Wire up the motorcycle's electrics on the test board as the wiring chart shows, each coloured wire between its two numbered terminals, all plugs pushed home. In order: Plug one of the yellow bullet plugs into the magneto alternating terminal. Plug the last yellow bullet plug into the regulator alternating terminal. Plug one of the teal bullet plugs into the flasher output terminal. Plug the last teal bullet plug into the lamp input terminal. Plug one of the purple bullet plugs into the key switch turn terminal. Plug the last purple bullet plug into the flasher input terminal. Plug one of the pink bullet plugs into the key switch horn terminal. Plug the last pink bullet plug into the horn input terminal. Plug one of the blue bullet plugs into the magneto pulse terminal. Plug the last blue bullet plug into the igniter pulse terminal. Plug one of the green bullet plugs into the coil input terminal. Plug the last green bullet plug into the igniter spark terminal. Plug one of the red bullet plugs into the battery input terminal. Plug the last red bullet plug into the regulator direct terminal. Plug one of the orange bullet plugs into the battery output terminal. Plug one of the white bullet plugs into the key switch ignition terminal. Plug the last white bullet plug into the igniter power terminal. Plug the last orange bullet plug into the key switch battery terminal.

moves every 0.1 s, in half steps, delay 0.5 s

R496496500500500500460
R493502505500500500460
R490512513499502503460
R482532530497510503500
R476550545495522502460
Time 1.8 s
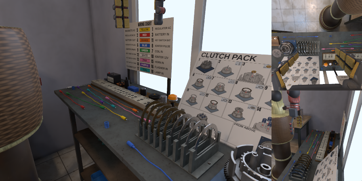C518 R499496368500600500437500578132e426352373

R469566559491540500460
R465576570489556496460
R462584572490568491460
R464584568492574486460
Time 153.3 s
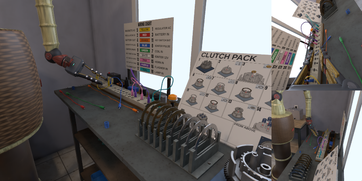C518 R452554460586547480450575457020e389418460

R528494468557592497500
R526496469555594496500
R527496471551596493500
R527496471549598492500
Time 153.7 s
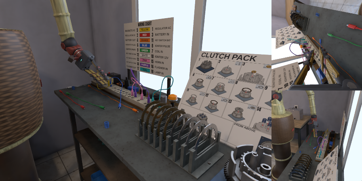C518 R457554453565564459441576527020e401408453

R528498470546598491500
R528500468544600491500
R529502467542602490500
R531508467537602490500
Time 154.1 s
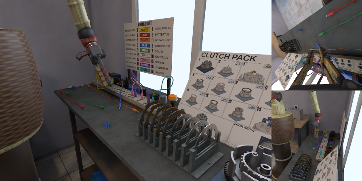C518 R463553447537581456480554582020e414400443

R534516463534598492500
R538528462527588492500
R536540462521570493500
R529544467514548496500
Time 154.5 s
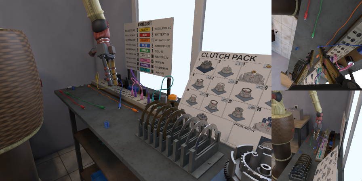C518 R468554442515593467545523586020e424396430

R518538477507526497500
R510526487502510499500
R502512495
hold
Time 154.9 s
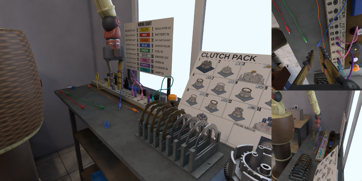C518 R475557435503599484592503539020e432396419

hold
hold
hold
hold
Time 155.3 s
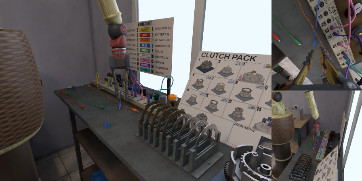C518 R480566430501599489599500516020e439402415

R497498499
hold
hold
R497496499
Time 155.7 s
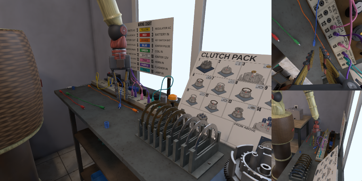C518 R480566430502599489599500517020e439403415

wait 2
R496500506500504500500
R493504514502508499500
R487514525502514499500
R484526533502522499500
R484536533500522500500
R487540525500520500500
